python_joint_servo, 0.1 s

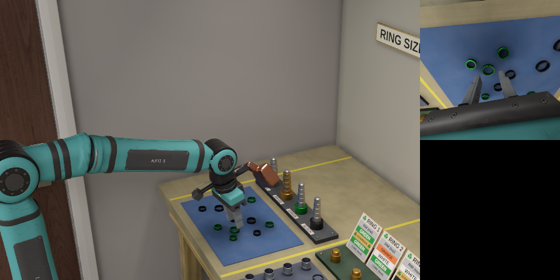R joints -9 -8 115 0 61 -2, 600 87 36, 21 4 -98, -18 98 0, 38. Camera 71 -1310 999, 29 86 -43, 94 -33 -4
arm.servo_j([-0.157, -0.146, 2.010, 0.008, 1.060, -0.027])
arm.gripper.move(0.038)

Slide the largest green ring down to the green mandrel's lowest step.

arm.servo_j([-0.157, -0.152, 2.020, 0.004, 1.061, -0.029])
